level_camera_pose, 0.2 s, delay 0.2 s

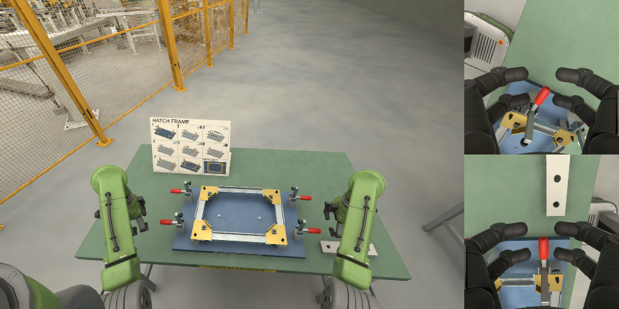R 379 679 317, 0 100 -1, -6 -1 -100, 29, tips 18 -23 131, 18 22 130, -18 23 130, -18 -22 130. L -329 660 316, 0 100 0, -41 0 91, 30, tips 19 23 131, 18 -23 130, -18 -22 130, -18 22 130. Base. Camera 1679, 0 70 71, 100 -1 0
R595670329500600499494499400029t500500500i500500500m500500500r500500500 L418665329500600500459500591030t500500500i500500500m500500500r500500500 B500500500

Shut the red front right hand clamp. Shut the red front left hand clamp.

R596670329500600499494499400029i500501500m500499500 L419665329500600500459500591029 B501500500
